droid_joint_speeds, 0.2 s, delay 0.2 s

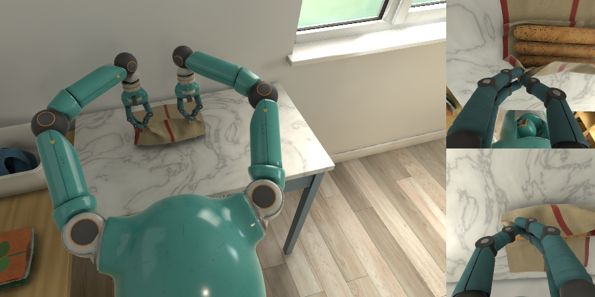R joints 139 50 -86 72 118 -103 -37, 551 -93 978, -15 0 -99, -2 100 0, 0, tips 0 -6 145, 12 -1 145, -12 5 147. L joints 141 50 -88 73 -60 101 -35, 547 92 979, -16 -1 -99, 2 -100 0, 0, tips 0 7 146, 12 -5 148, -12 -4 147. Torso joints 331. Base. Camera -313 -28 1748, 65 -14 -75, -22 -98 0

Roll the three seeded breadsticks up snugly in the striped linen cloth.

[-0.02, -0.12, 0.00, -0.28, -0.09, -0.03, -0.16, 1.00, 0.000, 0.000, 0.000, 0.000, 0.000, 0.000, 0.000, 0.000, 0.000, -0.03, -0.11, -0.01, -0.28, -0.06, 0.05, -0.17, 1.00, 0.000, 0.000, 0.000, 0.000, 0.000, 0.000, 0.000, 0.000, 0.000, 0.000, 0.000, 0.000, 0.00]
